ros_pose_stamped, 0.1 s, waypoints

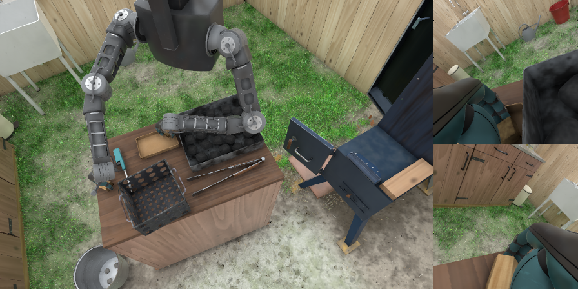R 643 -176 839, 0 1 -100, -9 -100 -1, 63, tips 15 9 124, 21 86 126, 4 86 125, -12 86 122. L 285 -22 838, 0 0 -100, 36 93 0, 33, tips 15 -25 124, 21 -73 125, 4 -73 125, -12 -74 122. Base. Camera 844 560 1870, -47 -26 -84, -37 92 -8
right_pose: {position: {x: 0.6434, y: -0.1761, z: 0.8390}, orientation: {x: -0.999, y: 0.046, z: -0.001, w: 0.004}}
right_gripper: {position: 0.0628}
right_thumb: {thumb_x: 0.0152, thumb_y: 0.0085, thumb_z: 0.1242}
right_index: {index_x: 0.0209, index_y: 0.0863, index_z: 0.1255}
right_middle: {middle_x: 0.0041, middle_y: 0.0863, middle_z: 0.1251}
right_ring: {ring_x: -0.0124, ring_y: 0.0864, ring_z: 0.1218}
left_pose: {position: {x: 0.2855, y: -0.0216, z: 0.8383}, orientation: {x: 0.185, y: 0.983, z: 0.000, w: 0.002}}
left_gripper: {position: 0.0334}
left_thumb: {thumb_x: 0.0152, thumb_y: -0.0247, thumb_z: 0.1236}
left_index: {index_x: 0.0209, index_y: -0.0727, index_z: 0.1249}
left_middle: {middle_x: 0.0041, middle_y: -0.0735, middle_z: 0.1248}
left_ring: {ring_x: -0.0124, ring_y: -0.0742, ring_z: 0.1217}
base: {forward: 0.0000, left: 0.0000, turn_left: 0.000}

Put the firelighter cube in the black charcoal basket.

right_pose: {position: {x: 0.6431, y: -0.1765, z: 0.8392}, orientation: {x: -0.999, y: 0.046, z: -0.001, w: 0.004}}
right_gripper: {position: 0.0636}
right_thumb: {thumb_x: 0.0152, thumb_y: 0.0075, thumb_z: 0.1242}
right_index: {index_x: 0.0210, index_y: 0.0860, index_z: 0.1256}
right_middle: {middle_x: 0.0041, middle_y: 0.0855, middle_z: 0.1251}
right_ring: {ring_x: -0.0124, ring_y: 0.0862, ring_z: 0.1218}
left_pose: {position: {x: 0.2854, y: -0.0217, z: 0.8382}, orientation: {x: 0.184, y: 0.983, z: 0.000, w: 0.003}}
left_gripper: {position: 0.0382}
left_thumb: {thumb_x: 0.0150, thumb_y: -0.0199, thumb_z: 0.1241}
left_index: {index_x: 0.0209, index_y: -0.0731, index_z: 0.1259}
left_middle: {middle_x: 0.0041, middle_y: -0.0736, middle_z: 0.1258}
left_ring: {ring_x: -0.0125, ring_y: -0.0740, ring_z: 0.1217}
base: {forward: 0.0001, left: -0.0002, turn_left: 0.001}
